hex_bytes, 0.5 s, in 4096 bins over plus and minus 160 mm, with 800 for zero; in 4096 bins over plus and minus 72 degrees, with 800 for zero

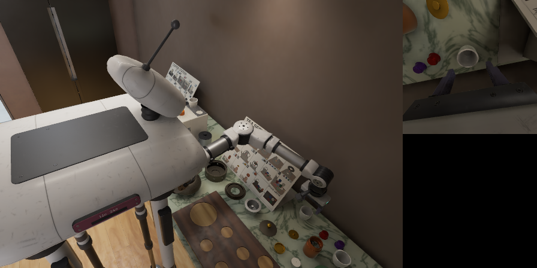R 533 872 608, 17 98 11, -54 0 84, 72. Base. Camera 964, 3 62 78, 100 -4 0

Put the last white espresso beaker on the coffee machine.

8997EA91780080080058E800800800
